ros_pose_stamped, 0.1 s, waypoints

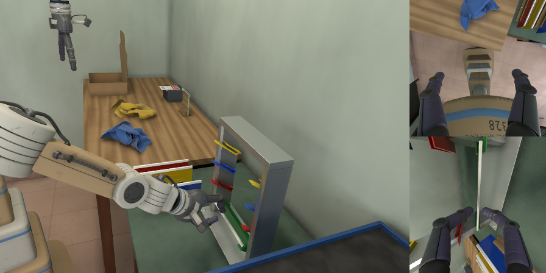R 547 -599 59, 80 -5 -59, -58 17 -80, 15, tips 0 -16 146, 0 15 146. L 347 0 354, 0 0 -100, 0 -100 0, 126, tips 0 75 146, 0 -74 147. Base. Camera 142 -1013 574, 56 70 -44, 80 -60 8
right_pose: {position: {x: 0.5467, y: -0.5993, z: 0.0592}, orientation: {x: -0.566, y: 0.690, z: -0.305, w: 0.332}}
right_gripper: {position: 0.0148}
right_thumb: {thumb_x: 0.0000, thumb_y: -0.0160, thumb_z: 0.1457}
right_index: {index_x: 0.0000, index_y: 0.0154, index_z: 0.1462}
left_pose: {position: {x: 0.3471, y: 0.0001, z: 0.3542}, orientation: {x: -1.000, y: 0.000, z: 0.001, w: 0.001}}
left_gripper: {position: 0.1261}
left_thumb: {thumb_x: 0.0000, thumb_y: 0.0746, thumb_z: 0.1460}
left_index: {index_x: 0.0000, index_y: -0.0741, index_z: 0.1465}
base: {forward: 0.0000, left: 0.0000, turn_left: 0.000}

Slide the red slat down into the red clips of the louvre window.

right_pose: {position: {x: 0.5280, y: -0.5712, z: 0.0749}, orientation: {x: -0.531, y: 0.729, z: -0.288, w: 0.323}}
right_gripper: {position: 0.0159}
right_thumb: {thumb_x: 0.0000, thumb_y: -0.0161, thumb_z: 0.1456}
right_index: {index_x: 0.0000, index_y: 0.0155, index_z: 0.1462}
left_pose: {position: {x: 0.3465, y: 0.0004, z: 0.3544}, orientation: {x: -1.000, y: 0.000, z: 0.001, w: 0.001}}
base: {forward: -0.0001, left: -0.0001, turn_left: 0.000}
